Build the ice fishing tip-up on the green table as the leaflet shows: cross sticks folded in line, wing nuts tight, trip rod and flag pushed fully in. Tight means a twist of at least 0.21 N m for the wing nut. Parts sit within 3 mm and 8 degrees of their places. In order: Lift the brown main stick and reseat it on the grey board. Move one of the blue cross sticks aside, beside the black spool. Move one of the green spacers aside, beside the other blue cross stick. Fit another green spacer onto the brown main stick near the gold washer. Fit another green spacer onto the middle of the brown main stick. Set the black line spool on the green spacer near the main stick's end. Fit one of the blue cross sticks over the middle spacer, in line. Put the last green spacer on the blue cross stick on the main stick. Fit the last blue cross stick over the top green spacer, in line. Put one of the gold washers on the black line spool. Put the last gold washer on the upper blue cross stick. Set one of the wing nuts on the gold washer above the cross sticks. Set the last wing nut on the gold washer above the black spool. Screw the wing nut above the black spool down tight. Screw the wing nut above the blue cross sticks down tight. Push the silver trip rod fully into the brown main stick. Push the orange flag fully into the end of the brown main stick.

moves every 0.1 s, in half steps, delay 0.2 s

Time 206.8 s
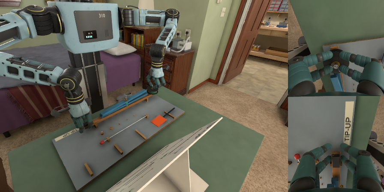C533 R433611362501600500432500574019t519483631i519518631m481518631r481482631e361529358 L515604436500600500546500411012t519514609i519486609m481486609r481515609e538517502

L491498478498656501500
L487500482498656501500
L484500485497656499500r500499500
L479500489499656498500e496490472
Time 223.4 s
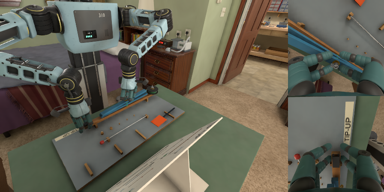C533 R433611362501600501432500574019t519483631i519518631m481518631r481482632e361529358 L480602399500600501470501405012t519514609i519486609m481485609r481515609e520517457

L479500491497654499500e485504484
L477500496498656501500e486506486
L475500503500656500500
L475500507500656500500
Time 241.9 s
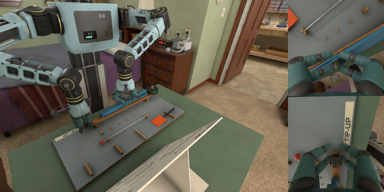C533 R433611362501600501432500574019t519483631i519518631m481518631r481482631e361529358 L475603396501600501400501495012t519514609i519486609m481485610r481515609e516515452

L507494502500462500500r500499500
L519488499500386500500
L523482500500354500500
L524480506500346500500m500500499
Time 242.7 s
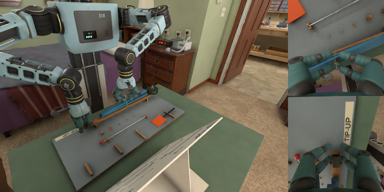C533 R433611362501600501432500574019t519483631i519518631m481518631r481482631e361529358 L477600397500600500410500457012t519514609i519486609m481486609r481514609e517513454

L507496525500346500500e505480509
L504498526502346499500
L497498527502344499500
L493498526502344499500
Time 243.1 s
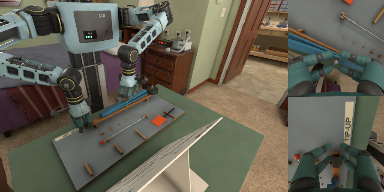C533 R433611362501600501432500574019t519483631i519518631m481518631r481482631e361529358 L480599400500600500477500403012t519514609i519486609m481485609r481515609e519509456

L488500524500344500500
L483506522500344500500
Rm500487496 L480512516500352500500e488490490
L485510512500394500500
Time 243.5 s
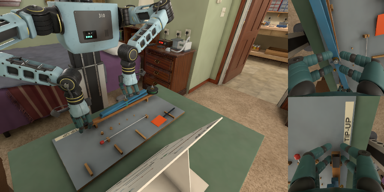C533 R433611362501600501432500574019t519483631i519518631m481518631r481482631e361529358 L479599404500600500561500421012t519514609i519486609m481485609r481515609e520507457

hold
L498500505500480500500
hold
L501500502
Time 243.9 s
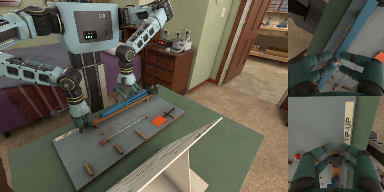C533 R433611362501600501432500574019t519483631i519518631m481518631r481482631e361529358 L476600405500600500597500476012t519514609i519486609m481485609r481515609e518505456

hold
hold
L508510499500550500500
L514518497500598500500
L518518491500638500500
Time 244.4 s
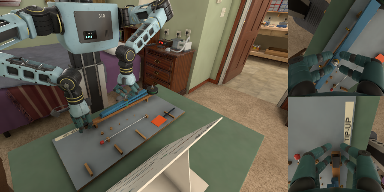C533 R433611362501600501432500574019t519483631i519518631m481518631r481482631e361529358 L476600405500600500597500477012t519514609i519486609m481485609r481515609e518505456

L517512487500650500500
Rm500487495 L514504482500654500500
L509502479500656500500r500499500
L505500479498656501500e491512488
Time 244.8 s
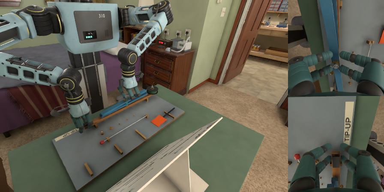C533 R433611362501600501432500574019t519483631i519518631m481518631r481482631e361529358 L479603403500600501556501417012t519514609i519486609m481485609r481515609e519509456

L499500479498656501500m500501500e492510490
L492500479498656501500
L488500481498656501500
L484500485498656501500r500499500
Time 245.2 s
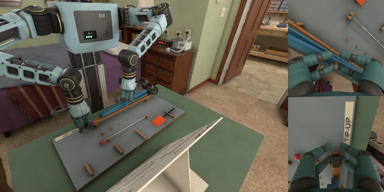C533 R433611362501600501432500574019t519483631i519518631m481518631r481482631e361529358 L480603399500600501471501404012t519514609i519486609m481485609r481515609e518511455

L481500488498656501500
L478500493498656501500
L476500498498656501500
L476500505498656501500r500499500
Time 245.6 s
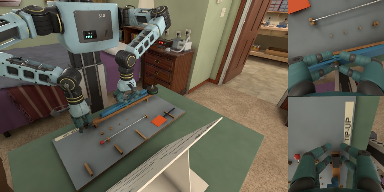C533 R433611362501600501432500574019t519483631i519518631m481518631r481482631e361529358 L477603396500600501407500463012t519514609i519486609m481485609r481515609e517514453

L478498509500638500500e494498496
L491498505500556500500
L507494502500460500500
L519488499500386500500m500501500
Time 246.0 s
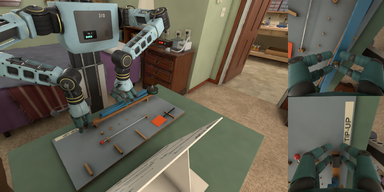C533 R433611362501600501432500574019t519483631i519518631m481518631r481482631e361529358 L473603397500600500411500545012t519514609i519486609m481485609r481515609e515515452

L523484500498356501500r500499500
L525480503499348498500
L523482510500346500500r500501500
L521484516500344500500m500499500r500501500e508476510
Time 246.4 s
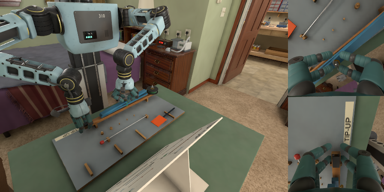C533 R433611362501600501432500574019t519483631i519518631m481518631r481482631e361529358 L476601396500600500401500489012t519514609i519486609m481486609r481514609e516514452

Rm500488495 L519488521500344500500
L513492523500344500500
L507494525500344500500
L502498527500344500500
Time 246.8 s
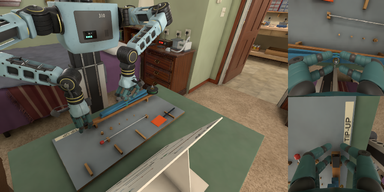C533 R433611362501600501432500574019t519483631i519518631m481518631r481482631e361529358 L479599398500600500446500416012t519514609i519486609m481485609r481515609e518510455

L497498527502346499500
L493500526502346499500e496478501
L488500524502344499500e492480497
L484506521500344500500e488486492
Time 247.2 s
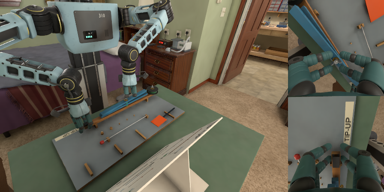C533 R433611362501600501432500574019t519483631i519518631m481518631r481482631e361529358 L480599402500600500531500405012t519514609i519486609m481485609r481515609e519507457

L480510516500352500500e488492490
L485510512500394500500
L492506507
hold
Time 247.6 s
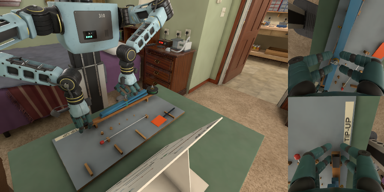C533 R433611362501600501432500574019t519483631i519518631m481518631r481482631e361529358 L477600405500600500593500463012t519514609i519486609m481485609r481515609e518504456

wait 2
L499498503500500500500
Rm500487496
hold
L504506500500524500500
L510516498500566500500
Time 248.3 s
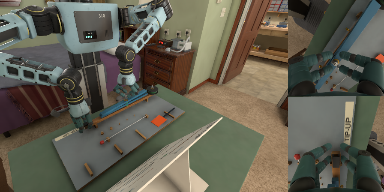C533 R433611362501600501432500574019t519483631i519518631m481518631r481482631e361529358 L476600405500600500597500478012t519514609i519486609m481485609r481515609e517504455

L515520494500606500500
L517514489500630500500
L515506488500630500500
L513502489498616501500m500501500
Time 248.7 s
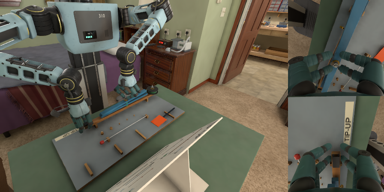C533 R433611362501600501432500574019t519483631i519518631m481518631r481482631e361529358 L478602405500600501587500451012t519514609i519486609m481485609r481515609e518506455

L509500490498600501500
L505500490498590501500r500499500
L504500488500586500500e496506495
L502500489500586500500
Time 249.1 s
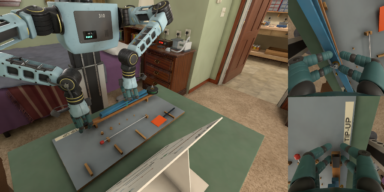C533 R433611362501600501432500574019t519483631i519518631m481518631r481482631e361529358 L480603402500600500536500407012t519514609i519486609m481485609r481515609e519509456

L500500489500586500500
L498500490500588500500
L496500489498588501500
L494500489498586501500
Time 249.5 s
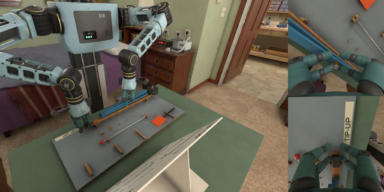C533 R433611362501600501432500574019t519483631i519518631m481518631r481482631e361529358 L480603400500600501487501401012t519514609i519486609m481485609r481515609e518510455

L492500490498586501500
L491500493498586501500r500498499
L491500493500588500500m500501500
L489500493500586500500
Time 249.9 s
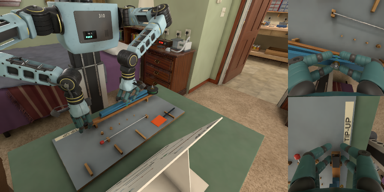C533 R433611362501600501432500574019t519483631i519518631m481518631r481482631e361529358 L479603398500600501441500419012t519514609i519486609m481485609r481515609e517512454

L488500496500586500500
L487500499498586501500e493500494
L487500499498588501500m500502500
L485500501498588501500
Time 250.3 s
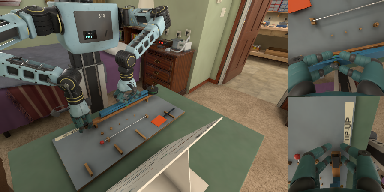C533 R433611362501600501432500574019t519483631i519518631m481518631r481482631e361529358 L477603396500600501410501457012t519514609i519486609m481485609r481515609e516514453

L486500503500588500500
L487500505500586500500
L488500507500586500500
L486500508500586500500r500497498
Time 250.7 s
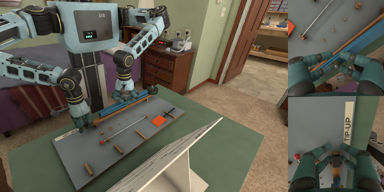C533 R433611362501600501432500574019t519483631i519518631m481518631r481482631e361529358 L475603396500600500401500512012t519514609i519486609m481485610r481515609e515514451

L486500509500588500500
L489500511501588502500m500502499
L490500512499588503500
L490500514499588503500r500496498
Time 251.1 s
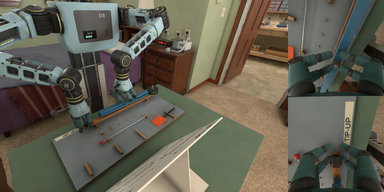C533 R433611362501600501432500574019t519483631i519518631m481518631r481482631e361529358 L473603397501600500415500552012t519514609i519486609m481485610r481515609e515515451

L492500514498574501500m500503499
L497500510500546500500
hold
hold
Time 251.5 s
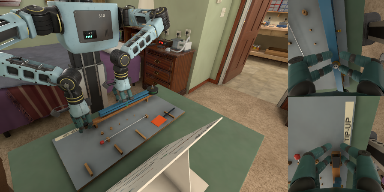C533 R433611362501600501432500574019t519483631i519518631m481518631r481482631e361529358 L471603398500600500449500586012t519514609i519486609m481484610r481515609e516515452

L499500503m500504498r500496498
hold
hold
Lm500505498
Lr500495497
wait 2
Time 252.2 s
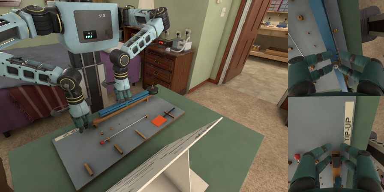C533 R433611362501600501432500574019t519483631i519518631m481518631r481482631e361529358 L471603399500600500455500590012t519514609i519486609m481485610r481515610e515515452

L504500499500464500500
L508500493500424500500m500505497e493496494
L513500489500388500500m500505497
L517498489500372500500
L519490493497372499500
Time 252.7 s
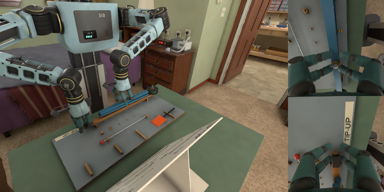C533 R433611362501600501432500574019t519483631i519518631m481518631r481482631e361529358 L472603398500600501435500576012t519514609i519486609m481486609r481513609e515515451

Rm500486495 L518480495499384498500m500499500r500501500
L515470499499414498500m500497502r500503502
L509466501500444500500r500504502
L505474502500472500500m500497502
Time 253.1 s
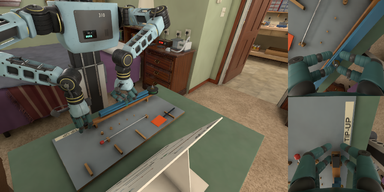C533 R433611362501600501432500574019t519483631i519518631m481518631r481482631e361528358 L475602396500600500401500515012t519514609i519486609m481489607r481511607e515514452

hold
hold
hold
hold
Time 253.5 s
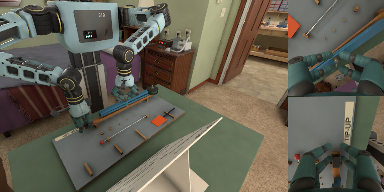C533 R433611362501600501432500574019t519483631i519518631m481518631r481482631e361528358 L476598396500600500400500497012t519514609i519486609m481486609r481514609e516511453

hold
hold
Rr500514496
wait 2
R501498502t500492500i500508500m500495496r500505496 L512490515
R501496502m500497496r500504496 L529480525
Rm500498497r500502497 L554474546
R501492502m500499498r500501498 L575474562
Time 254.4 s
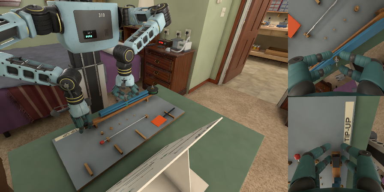C533 R433611361501600501432500574026t519479631i519521631m481518631r481482631e361528358 L476597397500600501400500498012t519514609i519486609m481485609r481515609e516511453

R499480503m500499499r500500499 L588476576
R499464503m500500499r500499499 L594480580e558474596
R499448503m500502500r500498500 L595484582e549478597
R503440501m500505502r500495502 L598486583
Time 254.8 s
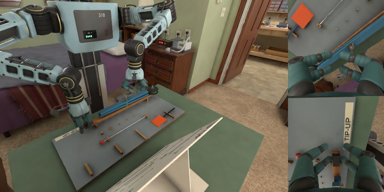C533 R433609361501600501432500574035t519475631i519525631m481519629r481481629e361528358 L488593406500600500400500498012t519514609i519486609m481485609r481515609e525507463

R520442490505500496500m500506502r500494502 L598488583
R541454478509498490500m500505502r500495502 L598492583
R568474459517498483500 L598498583
R586494446521500477500 L594502578
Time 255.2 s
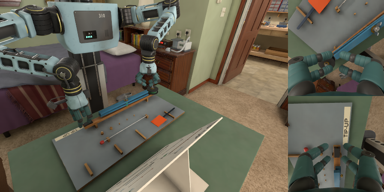C533 R435600361502600502432500574035t519475631i519526631m481523630r481477630e359526358 L504591419500600499400500498012t519514609i519486609m481485609r481515609e533504481

R597512440524500474500 L579508566
R597526440524500472500 L560512552
R580534451521500475500 L536512533
R558536461514502480500
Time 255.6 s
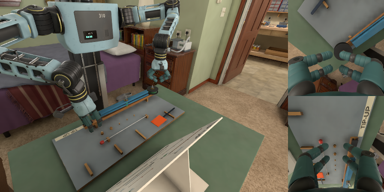C533 R449599352514598514432499573035t519475631i519526631m481525631r481475631e366527356 L519591431500600500400500498012t519514609i519486609m481485609r481515609e537505498

R533526479
R514514491
hold
hold
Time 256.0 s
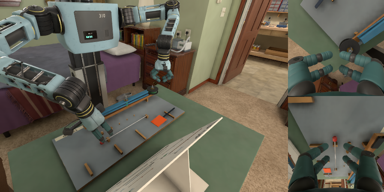C533 R459604346523595522432499573035t519475631i519526631m481525631r481475631e375532356 L522593434500600500400500498012t519514609i519486609m481485609r481515609e537506503

hold
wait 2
R501500502
hold
hold
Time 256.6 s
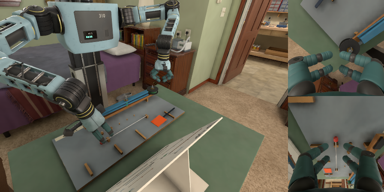C533 R459605346524595522432500574035t519475631i519526631m481525631r481475631e375532356 L522593434500600501400500498012t519514609i519486609m481485609r481515609e537506503

hold
R499498503
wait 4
R499512503t500504500i500496500m500496500r500505500
R500524504502500499500i500495500
R500530504t500504500m500495500r500505500
R499528503t500500501i500499500m500499500r500501500
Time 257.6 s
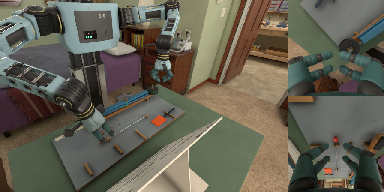C533 R459606346524595522432500574032t519476631i519524631m481524631r481477631e375532356 L522593434500600501400500498012t519514609i519486609m481485609r481515609e537506503

R498526501t500507498i500490497m500489497r500511497
R499522503t500502500i500498500m500498500r500501500
R499516503t500508498i500489497m500489497r500512497
Rt500499501i500502501m500503501r500496501
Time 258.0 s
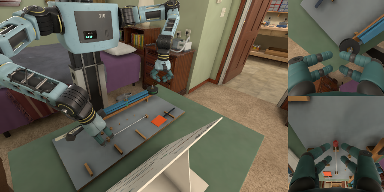C533 R459611346524594523432500573020t519481630i519518630m481517630r481483630e376535356 L522593434500600501400500498012t519514609i519486609m481485609r481515609e537506503

Rr500496501
Ri500505502m500505502
hold
hold
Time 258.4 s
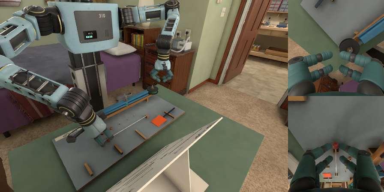C533 R459612347524594523432500574019t519482631i519517630m481517630r481483631e377536356 L522593434500600501400500498012t519514609i519486609m481485609r481515609e537506503

Rt500505500i500496500m500495500r500505500
Ri500495500r500505500
Rt500505500i500495500m500495500
Rt500502500m500498500
Rt500504498i500495498m500495498r500505498
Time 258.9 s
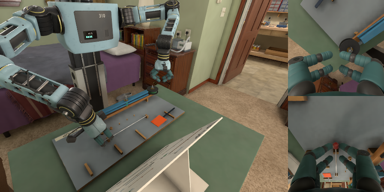C533 R459612347524594523432500574014t519486631i519515631m481515631r481485631e377536356 L522593434500600501400500498012t519514609i519486609m481485609r481515609e537506503

Rt500507497i500490496m500491496r500510496
Rt500508497i500487495m500488495r500512495
hold
R499496503498500501500t500508497i500488495
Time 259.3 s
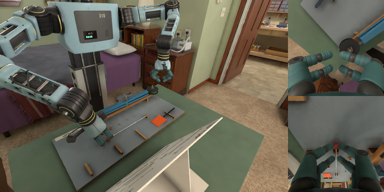C533 R459612346524594523432500574010t519488630i519513631m481509629r481492629e377536356 L522593434500600501400500498012t519514609i519486609m481485609r481515609e537506503

R499492503497500503500e507490497
R500484504490498502500
R498476507479498495500
R497470510462498484500
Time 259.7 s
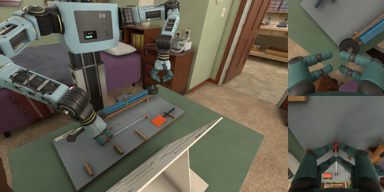C533 R459612347523595522432500574009t519488630i519513631m481506628r481494628e377535356 L522593434500600501400500498012t519514609i519486609m481485609r481515609e537506503

R494466513447496473500
R493468515437494464500
R494472517430490456500
R494478517428488450500
